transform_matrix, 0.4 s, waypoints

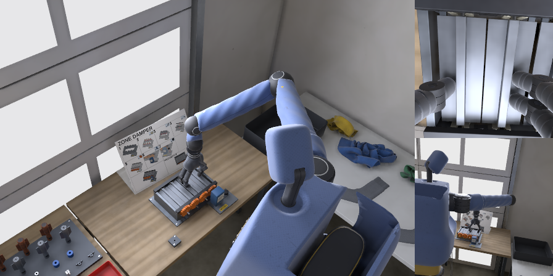R 658 -312 87, 0 0 -100, 10 100 0, 67, tips 0 -46 177, 15 44 178, -15 44 178. Base. Camera -164 689 1736, 42 -55 -72, -76 -64 5
matrix: -0.995 0.095 -0.001 0.658 0.095 0.995 0.005 -0.312 0.001 0.005 -1.000 0.087; gripper: 0.067; thumb: 0.000 -0.046 0.177; index: 0.015 0.044 0.178; middle: -0.015 0.044 0.178
base: 0.000 0.000 0.000

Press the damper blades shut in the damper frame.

matrix: -0.995 0.096 -0.002 0.657 0.096 0.995 0.002 -0.312 0.003 0.002 -1.000 0.092; gripper: 0.085; thumb: 0.000 -0.054 0.176; index: 0.015 0.054 0.178; middle: -0.015 0.053 0.178
